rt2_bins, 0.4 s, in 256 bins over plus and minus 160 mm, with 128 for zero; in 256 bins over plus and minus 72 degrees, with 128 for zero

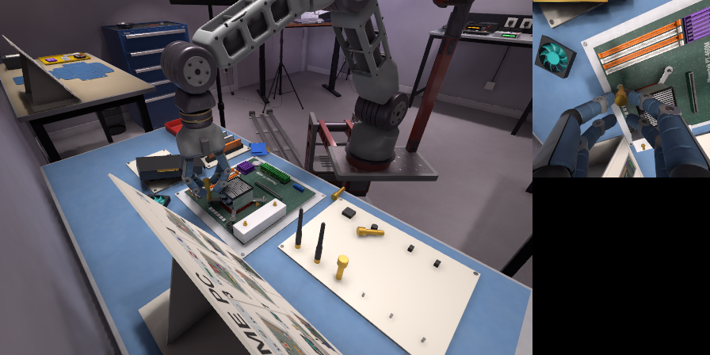R 687 -506 78, 1 0 -100, -42 91 -1, 14, tips 18 -15 147, 18 15 148, -18 14 147, -18 -15 146. Base. Camera 1159 -365 439, -81 -1 -59, -1 100 -1

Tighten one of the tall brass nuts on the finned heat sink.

0 129 127 127 128 128 123 255 128 136 124 128 115 121 128 116 122 128 139 122 128 128 128
